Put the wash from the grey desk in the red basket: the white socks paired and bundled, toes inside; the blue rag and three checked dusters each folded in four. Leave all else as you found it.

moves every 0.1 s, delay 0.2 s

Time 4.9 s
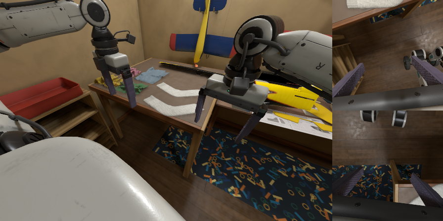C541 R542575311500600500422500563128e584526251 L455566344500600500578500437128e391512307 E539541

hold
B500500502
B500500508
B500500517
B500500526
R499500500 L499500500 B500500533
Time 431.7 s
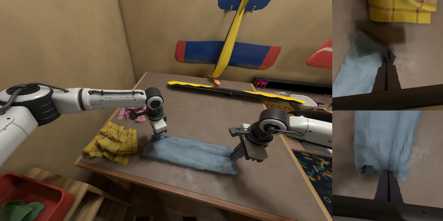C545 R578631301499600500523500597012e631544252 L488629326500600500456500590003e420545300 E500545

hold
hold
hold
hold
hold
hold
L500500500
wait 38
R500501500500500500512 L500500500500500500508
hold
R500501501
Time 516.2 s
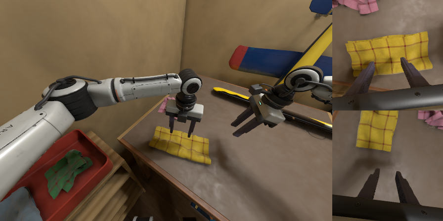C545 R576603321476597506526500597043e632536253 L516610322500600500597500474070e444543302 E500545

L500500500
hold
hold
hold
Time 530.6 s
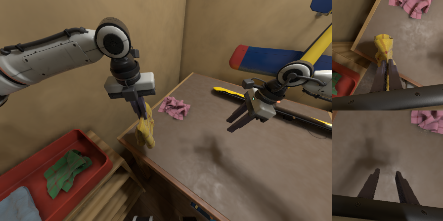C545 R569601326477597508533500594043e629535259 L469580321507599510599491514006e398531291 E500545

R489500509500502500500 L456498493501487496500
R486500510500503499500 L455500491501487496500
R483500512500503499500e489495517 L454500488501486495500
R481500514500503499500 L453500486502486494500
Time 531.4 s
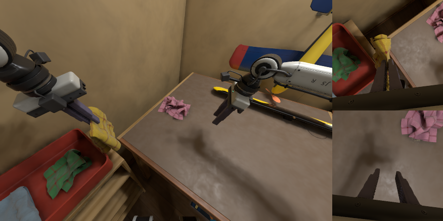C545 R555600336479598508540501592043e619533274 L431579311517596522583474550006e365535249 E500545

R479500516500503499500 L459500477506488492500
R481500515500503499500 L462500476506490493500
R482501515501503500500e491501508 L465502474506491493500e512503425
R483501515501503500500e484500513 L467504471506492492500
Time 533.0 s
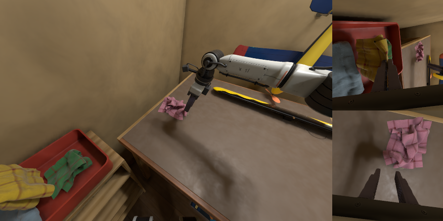C545 R530605358482598511554500584040e591534295 L380590268543565563537424553004e392541163 E500545

hold
hold
L500500500500500499500
hold
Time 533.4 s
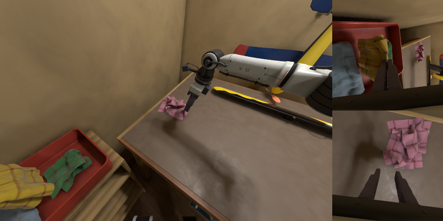C545 R530604358482598511554500584040e591534295 L380589268543565563537424553004e392540163 E500545

hold
hold
hold
hold
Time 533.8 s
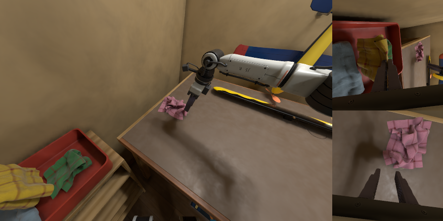C545 R530604358482598511554500584040e591534295 L380589268544565562537424553004e391541163 E500545

hold
hold
hold
hold
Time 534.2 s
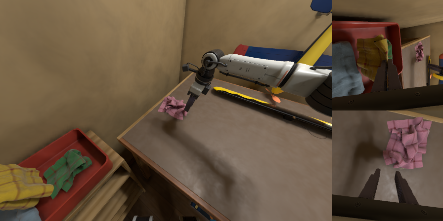C545 R530604358482598511554500584040e591534295 L380589268544565562537424553004e391541163 E500545

hold
hold
hold
L501510500
L502519499
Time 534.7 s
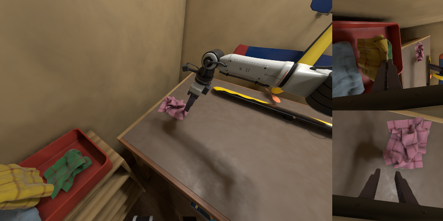C545 R530604358482598511554500584040e591534295 L380590268544565563537424553004e391541163 E500545

L499520496e501503500
L494517491e500494500
L489515485e500486499
L486513480e500483498
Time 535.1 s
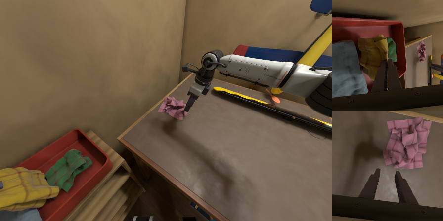C545 R530605358483598511554500584040e591534295 L379599266544565563537424553004e392541163 E500545

L486512479e501486499
L486513480e500493500
L487515480499500501500e499497501
L487515481498500502500
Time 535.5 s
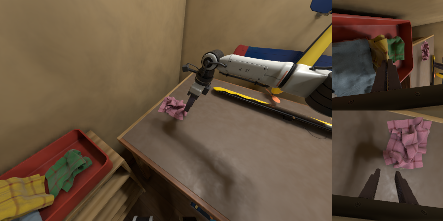C545 R530604358482598511554500584040e591534295 L372604257544565563537424553004e392536163 E500545

L487515482497500502500
L487515482496500502500
L488517483496500503500
L489517484495500503500
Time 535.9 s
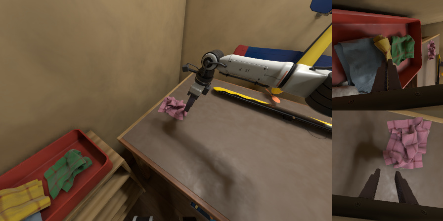C545 R530605358482598511554500584040e591534295 L367611248542569560539427556004e392537163 E500545

L490515486495500503500
L492512488496500503500
L495507493497500502500
hold
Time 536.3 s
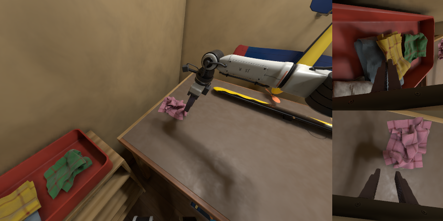C545 R530605358482598511554500584040e591534295 L363617243539574555542432560004e391536164 E500545

hold
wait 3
L501500500
hold
hold
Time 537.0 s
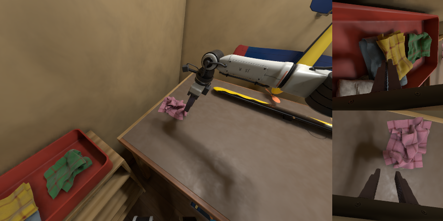C545 R530605358482598511554500584040e591534295 L363618243538575555543433561004e391536164 E500545

hold
L499503499497500502500
L498506498494500505500
L498508497493500506500
L498507497493500505510
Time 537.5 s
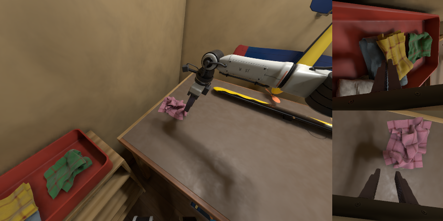C545 R530605358482598511554500584040e591534295 L362619242536578551545438564004e390534164 E500545

L499504499496499503505
L500501500498499501513
L501500500
L501499501500501500517
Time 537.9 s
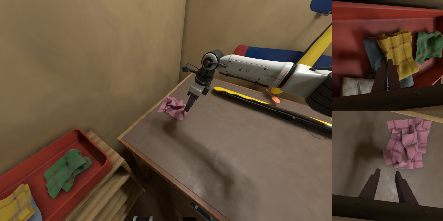C545 R530605358482598511554500584040e591534295 L362621241531583546548444568012e390530165 E500545

hold
L500499500500500500500
L496494496498500501500
L491489490495500503503
